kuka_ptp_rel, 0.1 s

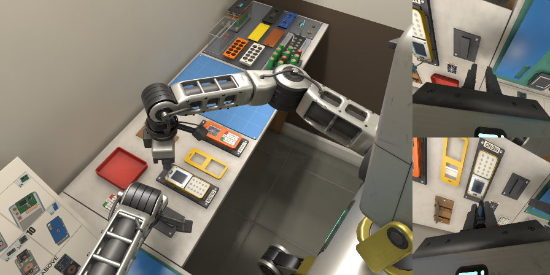R joints 95 1 -86 63 -88 96 -163, 498 36 107, 0 0 -100, -70 71 0, 16. L joints 115 48 -118 117 91 -66 80, 428 177 61, 20 -7 -98, -22 97 -11, 20. Torso joints 304. Base. Camera 160 307 759, 38 -48 -79, -76 -65 3

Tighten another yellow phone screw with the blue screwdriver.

R: PTP_REL {A1 -0.02, A2 -0.11, A3 -0.10, A4 -0.16, A5 0.03, A6 -0.10, A7 5.91}
R: GRIP(0.0)
